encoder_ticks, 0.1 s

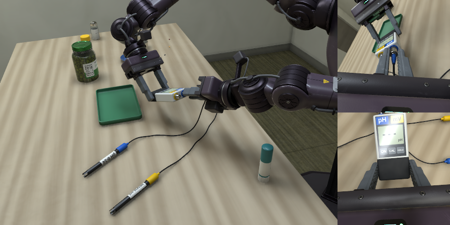R joints -23 121 -14 79 -13 76 44, 471 -469 89, 13 70 -71, 99 -10 9, 54. L joints 79 -5 -84 69 -27 14 28, 465 -355 122, -6 -94 -34, -71 28 -64, 14. Torso joints 549. Camera 1073 128 565, -62 -57 -54, -66 75 -5
1792,3429,1891,2945,1902,2914,2553,54,2952,1988,1094,2833,1740,2206,2362,14,549

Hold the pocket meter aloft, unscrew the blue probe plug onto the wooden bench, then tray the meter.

1791,3431,1890,2944,1903,2915,2551,44,2893,1977,1179,2822,1663,2169,2586,0,549
